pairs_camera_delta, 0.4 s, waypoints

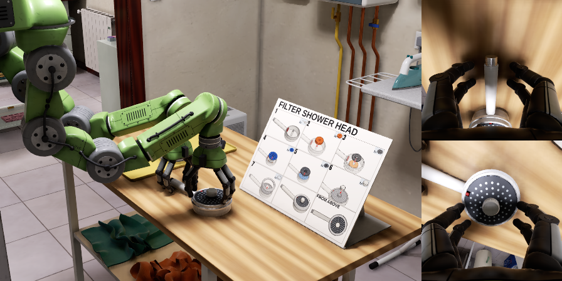R -3 150 1618, 0 93 37, 91 16 -39, 93, tips 18 -56 146, 18 52 147, -18 50 147, -18 -50 147. L -101 132 1766, 0 93 38, 78 -24 58, 61, tips 19 39 147, 18 -39 146, -18 -39 147, -18 38 147. Base. Camera 806, 0 -93 -38

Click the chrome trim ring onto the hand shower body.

R: position x=+0 y=+0 z=+0 grip=+32 thumb thumb_x=+0 thumb_y=-15 thumb_z=+0 index index_x=+0 index_y=+16 index_z=+0 middle middle_x=+0 middle_y=+18 middle_z=+0 ring ring_x=+0 ring_y=-18 ring_z=+0 | L: position x=+0 y=+0 z=+0 grip=+1 thumb thumb_x=+0 thumb_y=+0 thumb_z=+0 index index_x=+0 index_y=-1 index_z=+1 middle middle_x=+0 middle_y=+0 middle_z=+0 ring ring_x=+0 ring_y=+1 ring_z=+0 | base forward=+0 left=+0 turn_left=+0.0
